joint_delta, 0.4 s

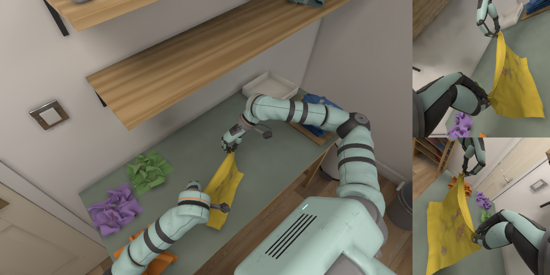R joints 68 77 -45 107 128 -77 0, 495 -218 1013, -1 0 -100, 42 91 0, 0, tips 14 36 104, 18 49 104, 4 43 105. L joints 73 28 -42 125 99 -138 113, 421 -6 1010, -1 0 -100, -91 42 1, 0, tips 14 -33 103, 18 -44 104, 4 -35 103. Torso joints 217. Base. Camera 131 127 1720, 52 -34 -78, -62 -78 -7

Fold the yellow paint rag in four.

R504433480432458504477500t501513494i499495498m500495497 L420474546459399533365501t500492497i499507497m500501499 B500500500
